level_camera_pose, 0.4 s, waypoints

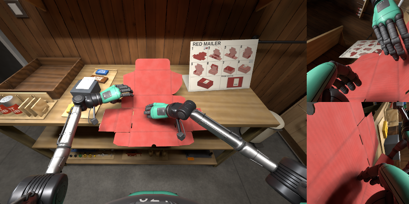R 25 521 391, 3 81 59, -100 3 0, 96, tips 15 -12 123, 21 100 125, 4 107 125, -12 107 122, -28 104 102. L -143 470 471, 48 67 57, -78 62 -7, 51, tips 14 -13 124, 21 -79 125, 4 -79 125, -12 -80 122, -28 -82 109. Base. Head 0 45. Camera 1402, 0 73 68, 100 0 0
R506630348503581559400503500096t500500500i500500500m500500500r500500500l500500500 L464618368548567557422562493051t500500500i500500500m500500500r500500500l500500500 B500500500 E500500

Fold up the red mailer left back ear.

R507632348505581559400506501085i503490502m501500500 L476614365525579556407536491049t501499500i500501501l500501500 E499500
